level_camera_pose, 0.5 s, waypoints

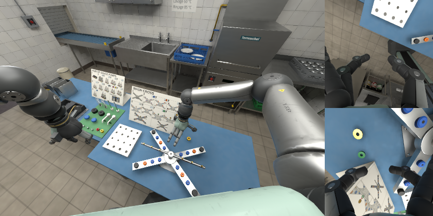R 119 654 379, -2 100 -3, -59 -4 -80, 41, tips 0 -32 130, 23 102 129, 0 27 130, -23 102 129. L -355 444 217, -9 100 1, 99 9 -6, 38, tips 0 29 145, 23 -102 129, 0 -27 146, -23 -102 130. Base. Head -7 47. Camera 778, 0 73 68, 100 0 0
R530663345498600497441496420041t500500500i500500500m500500500r500500500 L411611304491600501599509494038t500500500i500500500m500500500r500500500 B500500500 E500500

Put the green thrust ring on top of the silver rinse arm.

R534676355499600499433499426041t500499499i500500499m500498499 Lr500498499
